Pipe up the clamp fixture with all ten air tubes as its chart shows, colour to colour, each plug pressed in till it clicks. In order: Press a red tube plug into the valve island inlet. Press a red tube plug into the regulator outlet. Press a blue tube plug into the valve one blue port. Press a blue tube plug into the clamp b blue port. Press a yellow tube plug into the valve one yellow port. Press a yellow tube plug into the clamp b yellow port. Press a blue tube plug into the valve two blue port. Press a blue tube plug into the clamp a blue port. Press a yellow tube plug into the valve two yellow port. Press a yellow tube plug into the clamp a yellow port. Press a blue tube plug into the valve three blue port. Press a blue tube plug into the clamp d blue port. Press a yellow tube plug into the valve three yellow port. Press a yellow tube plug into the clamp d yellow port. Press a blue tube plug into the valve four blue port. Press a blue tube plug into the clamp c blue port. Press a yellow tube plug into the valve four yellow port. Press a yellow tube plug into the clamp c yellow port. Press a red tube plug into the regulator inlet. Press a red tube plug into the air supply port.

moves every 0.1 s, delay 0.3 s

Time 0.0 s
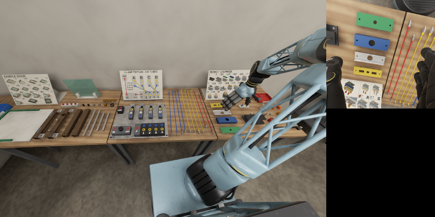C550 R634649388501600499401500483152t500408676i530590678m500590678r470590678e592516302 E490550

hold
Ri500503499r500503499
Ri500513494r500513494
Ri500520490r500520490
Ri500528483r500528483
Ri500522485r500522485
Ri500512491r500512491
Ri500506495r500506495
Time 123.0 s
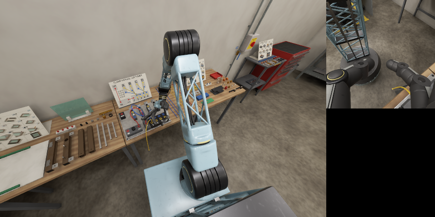C549 R490677369493558419400500509023t500475676i530625657m500522678r470625657e515541363 E483549

R464509467498461499500
R469518473499462500500
R473526478501462501500
R477532482502462502500
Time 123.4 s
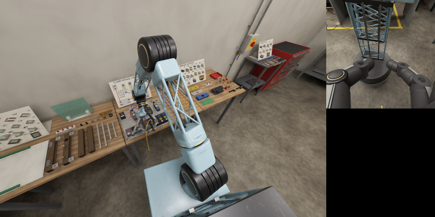C549 R475677354539555426411500454023t500475676i530625657m500522678r470625657e493544357 E483549

R479536483502462502500e450519473
R481537484502462503500
R482537484501461503500
R483537485501461504500
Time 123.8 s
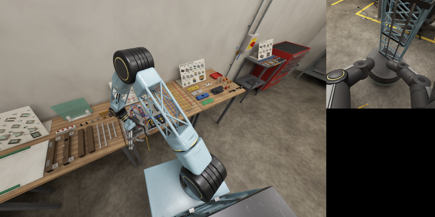C549 R464689347572555457449500414023t500475676i530625657m500522678r470625657e472551349 E483549

R484538485501461504500
R485539486501463504500
R487542488500464504500
R491549493499468504500
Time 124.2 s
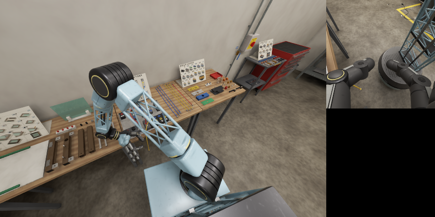C549 R456704342581559502503499400023t500475676i530625657m500522678r470625657e453559337 E483549

R495556497499473504500
R499564503498478504500
R502569507498482504500
R505574510497484504500
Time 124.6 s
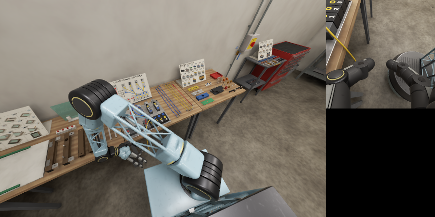C549 R451724339569562539549499413023t500475676i530625657m500522678r470625657e438569323 E483549

R505575511497485504500
R505575512497486504500
R505574512497487504500
R506570515497488504500
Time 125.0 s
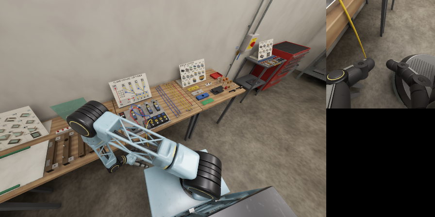C549 R451753342554565553570499429023t500475676i530625657m500522678r470625657e426591317 E483549

R505564518498489503500e494557495
R505556522498490503500
R504549524498492502500
R504540523499494502500
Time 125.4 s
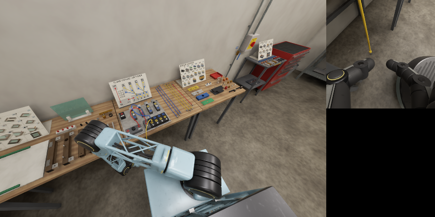C549 R452784347542569559582499443023t500475676i530625657m500522678r470625657e419618312 E483549

R503531520500496502500
R503520515500497501500
R502512510
R501506505
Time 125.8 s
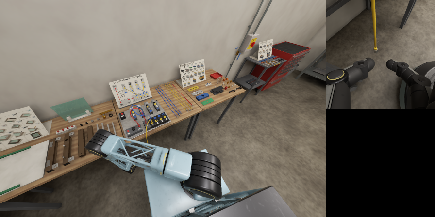C549 R453804356535570562588499452023t500475676i530625657m500522678r470625657e419639312 E483549

hold
hold
hold
R502501504500496500500
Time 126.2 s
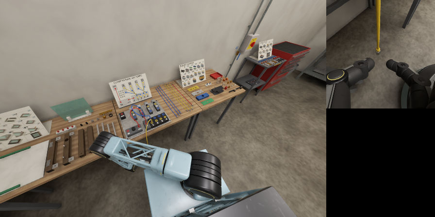C549 R453809360533570563588500453023t500475676i530625657m500522678r470625657e420645313 E483549

R504504508500492500500
R507508512500488500500
R509510516500486499500e500516492
R509511516500489499500
R506511514500494500500
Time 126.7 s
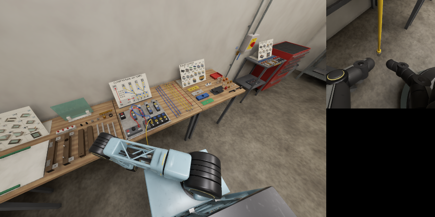C549 R454809361530570564591500458023t500475676i530625657m500522678r470625657e420646312 E483549

R503510511500497500500
R504510510
R503507507
R501504505
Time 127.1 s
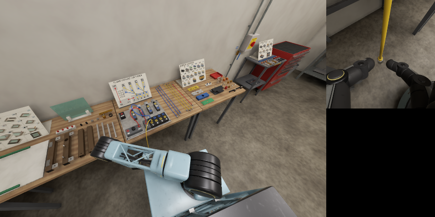C549 R456813368521570568596499472023t500475676i530625657m500522678r470625657e420652310 E483549

R500502502
hold
hold
hold
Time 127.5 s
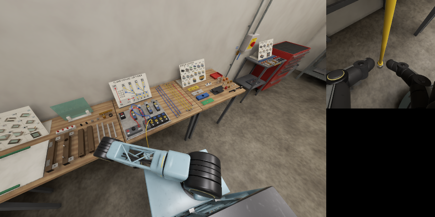C549 R457816371520570568596498473023t500475676i530625657m500522678r470625657e421655311 E483549

Rt500503500m500498500
Rt500504500m500496500
Rt500504500
Rt500504500m500496500
Rt500504500m500496500
Rt500504500m500496500
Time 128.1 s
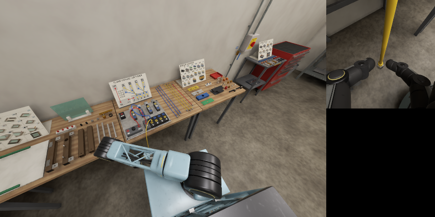C549 R458817371520570568596498473020t500477676i530625657m500520678r470625657e422655312 E483549

Rt500504500m500496500
Rt500499500m500501500
Rt500507497i500498502m500488495r500497502
Rt500515494i500495505m500477489r500494505
Rt500521490i500491508m500469484r500493506
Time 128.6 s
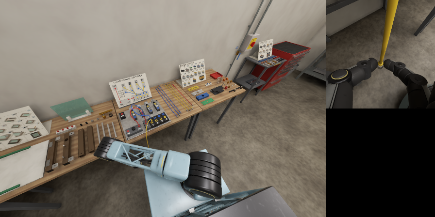C549 R458817371520570568596498473010t500482676i530625657m500516678r470625657e422655312 E483549

Ri500491507r500492506
Rt500521490i500492506m500470484r500492506
Ri500492506m500469483r500492506
Rt500521490i500492505r500492505
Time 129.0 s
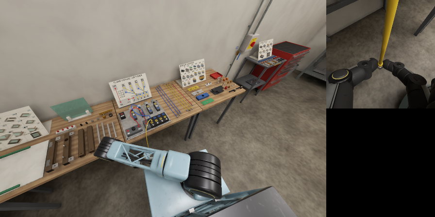C549 R458817371520570568596498473006t500484675i530620661m500513677r470620661e422655312 E483549

Ri500492505m500468483r500492505
Rt500522489i500495503m500467482r500492505
R499496497i500494503r500492505
R497490492501498500500r500492504
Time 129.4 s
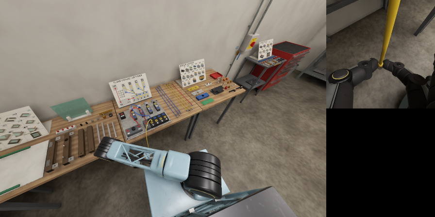C549 R458817371520570568596498473005t500484675i530610669m500513677r470610668e422655312 E483549

R493480483503496500500
R490467473505494500500i500495502
R485454464506493499500i500495502r500497501
R483444457507493499500e486459454
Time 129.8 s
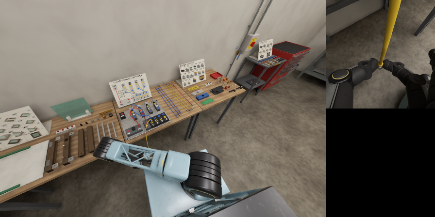C549 R457815369519570569597498474005t500484675i530602673m500513677r470600674e421654310 E483549

R482439461506496499500i500497501
R484438471504502500500
R486439482502508500500
R488443491499512500500e504435500
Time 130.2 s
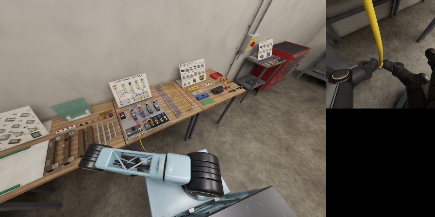C549 R451797356513565575599500484005t500484675i530597675m500513677r470596676e415641294 E483549

R490446499497516500500e509435513
R490448503496518501500e514436525
R491447505496519501500e520436535
R491446505496519502500e526438540
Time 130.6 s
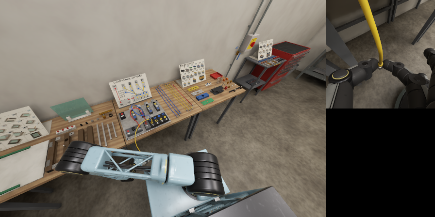C549 R445772346518563575597500476005t500484675i530595676m500513677r470595676e414614288 E483549

R491445507495520502500e531440541
R494442509495522503500e536441542
R497439512495524503500e542441542
R500436514495526504500
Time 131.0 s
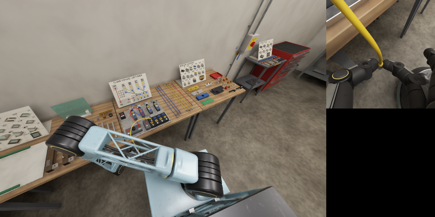C549 R442752347533567567590500456005t500484675i530595676m500513677r470595676e422587300 E483549

R506434518495528505500
R513433521496529505500
R519431525496531505500
R523431527496532506500
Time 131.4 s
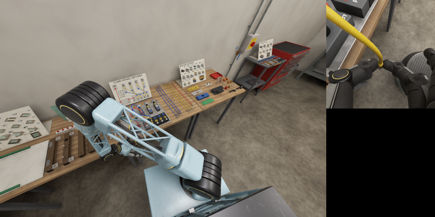C549 R441725351549574546568501427005t500484675i530595676m500513677r470595676e439562316 E483549

R526429530497533507500
R527428532498535507500
R522432537499537508500
R516439542500538508500
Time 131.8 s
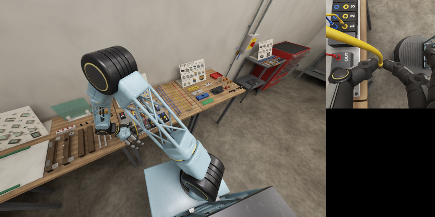C549 R448696359556581519532501405005t500484675i530595676m500513677r470595676e464540327 E483549

R508448550501538508500
R501456555502539508500e522498514
R497464558503540507500
R494471557503540505500
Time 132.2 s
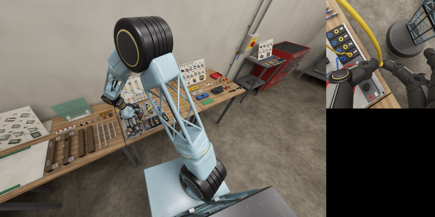C549 R457669373548587492481501402005t500484675i530595676m500513677r470595676e488526330 E483549

R491479554502540503500
R488489550501540501500
R485498545499540500500
R483505541497541499500
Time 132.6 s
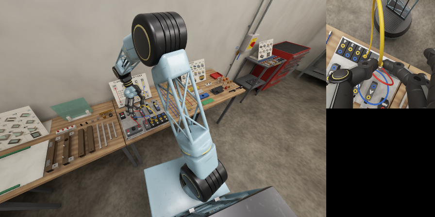C549 R456653395528592474431500428005t500484675i530595676m500513677r470595676e496526337 E483549

R483509538496541500500
R483511537495541500500
R484511537495540501500e499525526
R484513537495540502500
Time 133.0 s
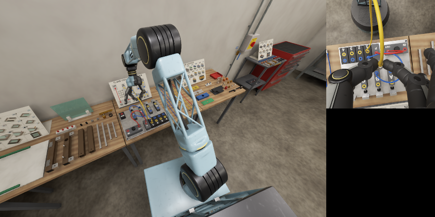C549 R449650413509592462403501478005t500484675i530595676m500513677r470595676e494536349 E483549

R486520537495540504500
R489528537494539506500
R492540537493538509500
R494550536492537511500
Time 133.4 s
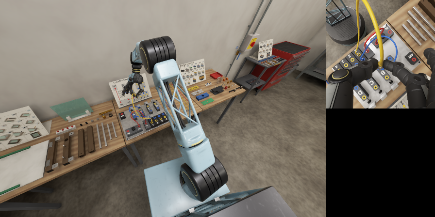C549 R442655428485589457406501534005t500484675i530595676m500513677r470595676e493547361 E483549

R498556534493534512500e519529528
R499557531495531512500
R500555524497526510500
R501551516499519507500
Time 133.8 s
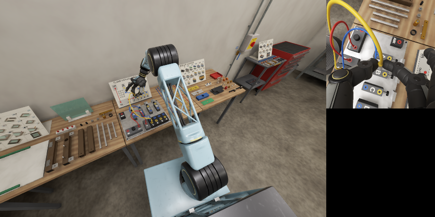C549 R436671442455581464437500578005t500484675i530595676m500513677r470595676e499558372 E483549

R503546508500512505500
R503542501
R503537498501503501500e501519509
R503531498
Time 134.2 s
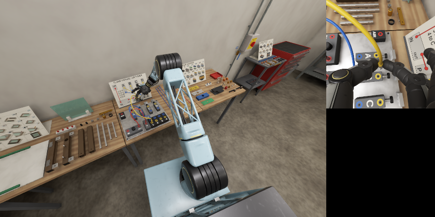C549 R435693452434572479468499595005t500484675i530595676m500513677r470595676e505570381 E483549

R502522498
R502515498
R501508499
hold
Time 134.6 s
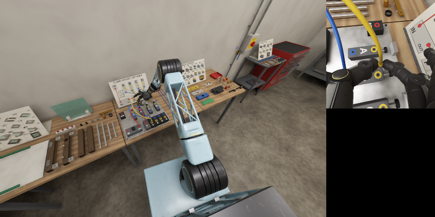C549 R436708452432571482473498596005t500484675i530595676m500513677r470595676e507579386 E483549

hold
R502503501
R504506501
R505512501500500501500
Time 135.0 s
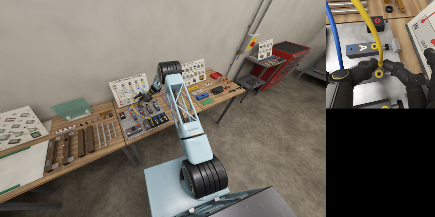C549 R436713452431571483474498596005t500484675i530595676m500513677r470595676e507581387 E483549

R506515502
R505515502
R503511501
R501510500
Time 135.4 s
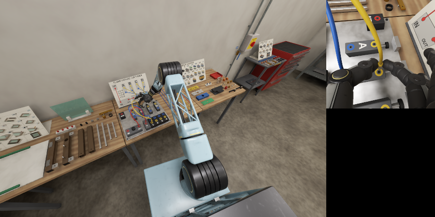C549 R438716452431570483474498596005t500484675i530595676m500513677r470595676e508583388 E483549

R501509500
R500509500
R500510500
R500510500500500500500
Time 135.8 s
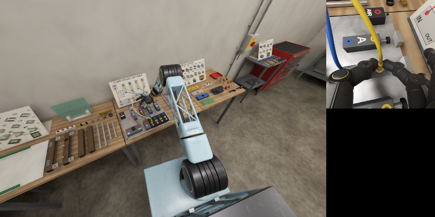C549 R439721453431570483474498596005t500484675i530595676m500513677r470595676e509587390 E483549

R500510500
hold
hold
R500505500t500511495m500483493
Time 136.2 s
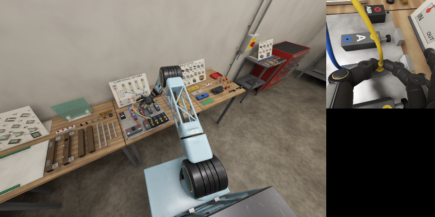C549 R439723453431570483474498596005t500484675i530595676m500513677r470595676e509590391 E483549

R500503500t500501500m500499500
Rt500499500m500501500
hold
Rt500500499
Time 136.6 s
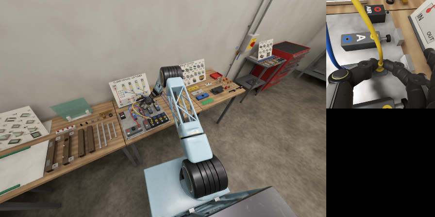C549 R439723453430570483474497596005t500484675i530595676m500513677r470595676e509590391 E483549

R499500500t500500499m500500499
Rt500497500m500503500
Rt500497500m500504500
Rt500497500m500503500
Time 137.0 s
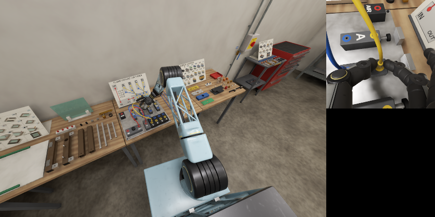C549 R439724453431570483474498596011t500481675i530595676m500515677r470595676e509590391 E483549

R501499500t500499500m500501500
R503497500t500499500i500513493m500502500r500513493
R507494501i500520489m500502501r500517491
R510491502t500499501m500503501r500517490e502493498
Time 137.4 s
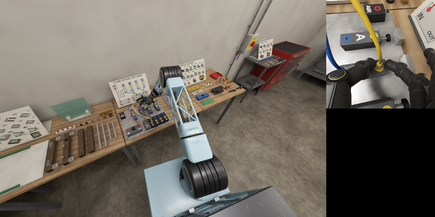C549 R439724453431570483474498596017t500478675i530595676m500518677r470595676e509590391 E483549

R515485504t500498501i500514491r500515489e504490498
R519479506i500512491r500513490
R526472508
R531468508i500506495r500506496
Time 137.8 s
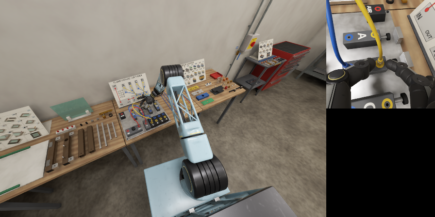C549 R442721453431570483474498596020t500477675i530613666m500521678r470612667e510588391 E483549

R534462509r500503498
R535458509t500501500
R536460509500502498500e512471488
R536465508501504495500m500499500
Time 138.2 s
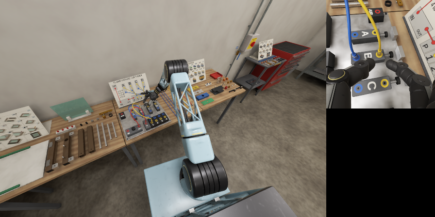C549 R454709456431570483474497597022t500476676i530624658m500521678r470624658e516580389 E483549

R535474504503508491500t500502499m500496499
R535482502504511487500t500501500m500499500
R534493499503515483500m500499500
R532501497503519479500t500505499i500499501m500493498r500498501
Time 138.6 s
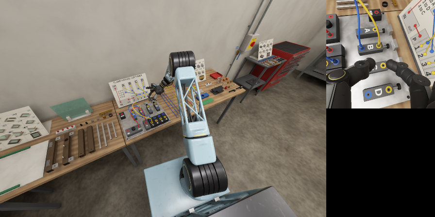C549 R467695460432572486477497597021t500477676i530624657m500521678r470625657e521567384 E483549

R532508496502521477500t500501500i500500499m500500501r500500499
R532509496501521477500t500503501m500497501r500501499
R533511497500523478500t500502499i500500499m500497499r500501499e450495479
R532513497499525480500t500509497i500499501m500486495r500496504e447504483
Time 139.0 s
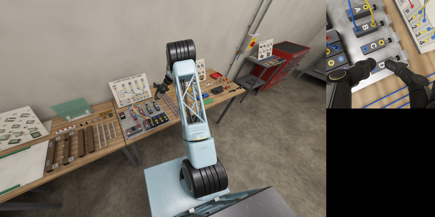C549 R484691460453588505502495600014t500480675i530624657m500516677r470623659e517553373 E483549

R532516497498526483500t500502500i500505496m500498500r500500501e451512489
R533519498498528486500t500503501m500500502r500501499e456520495
R534522499498529489500t500499501m500503502e460525499
R533523499498530491500t500506498i500499500m500491497r500498502
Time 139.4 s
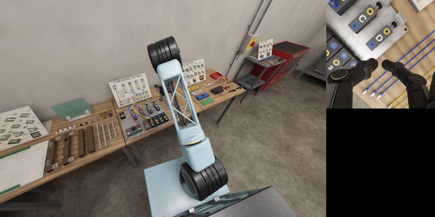C549 R499696458482597515534492594002t500484674i530619662m500510675r470623659e500549366 E483549

R532524498498529492500t500501500i500502498m500498500r500503497
R530526499497527493500t500503501m500498501
R525528499497522494500m500499502
R520530499498517495500t500503501
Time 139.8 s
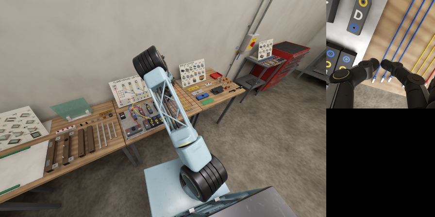C549 R513705458502599514568488572000t500486675i530620661m500508676r470621661e485558365 E483549

R513528499499512497500t500501499m500498499
R508524500500507498500t500508496i500501499m500488494r500502498
R504518500500503499500t500516492i500498502m500476487r500498501
R501512500t500512495i500489508m500483492r500491507
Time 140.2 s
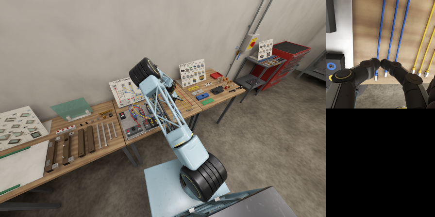C549 R523716457513599508586485549000t500487676i530622660m500508679r470621660e477573370 E483549

R500505500t500505499i500489508m500493498r500488509
Rt500501499m500497499r500494504
Rt500501499i500494504m500497499r500502498
Ri500497502r500506495
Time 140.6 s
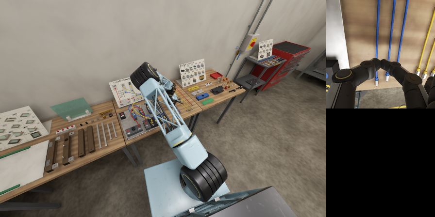C549 R525723457514599507588484545000t500489675i530615665m500507677r470612667e476580373 E483549

R500501500i500499500m500497498r500509494
R500505500i500501499r500509493e498505501
R500511500m500497499r500508494e499508503
R501519499500499500500m500497499e500513506
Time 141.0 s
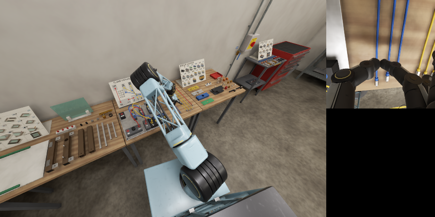C549 R525723457514599507588484545000t500487675i530608670m500507678r470607671e476580373 E483549

R501524499i500501499
R500526499i500501499r500505496
R500523499i500501499
R501516499r500505496
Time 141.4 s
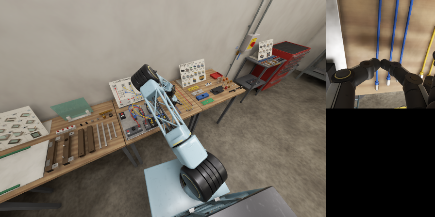C549 R525729457514599507587484546000t500488675i530609669m500508678r470611668e476583374 E483549

R502509497
R504505492t500505498i500502499m500492496
R508505485t500513494i500500501m500478488
R514504475t500520489i500495503m500466479r500502498
